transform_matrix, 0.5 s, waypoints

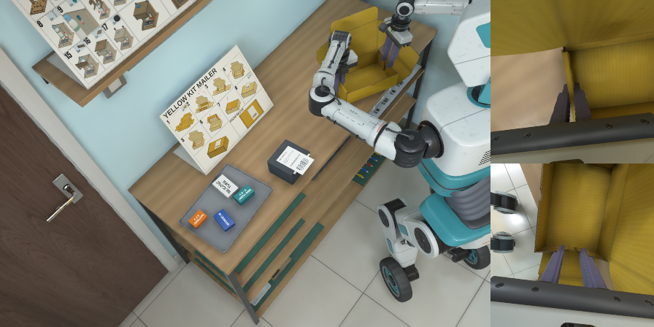R 566 -18 78, 2 15 -99, 100 1 2, 33. L 562 198 33, 2 0 -100, 1 -100 0, 9. Base. Camera -531 778 1400, 55 -6 -83, -34 -93 -15
right matrix: -0.011 1.000 0.015 0.566 0.988 0.009 0.152 -0.018 0.152 0.017 -0.988 0.078; gripper: 0.033
left matrix: 1.000 0.009 0.016 0.562 0.009 -1.000 0.003 0.198 0.016 -0.003 -1.000 0.033; gripper: 0.009
base: 0.000 0.000 0.000

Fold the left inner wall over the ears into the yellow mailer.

right matrix: -0.011 1.000 0.000 0.566 0.990 0.011 0.141 -0.020 0.141 0.002 -0.990 0.066; gripper: 0.034
left matrix: 1.000 0.008 0.002 0.561 0.008 -1.000 -0.002 0.198 0.002 0.002 -1.000 0.023; gripper: 0.005
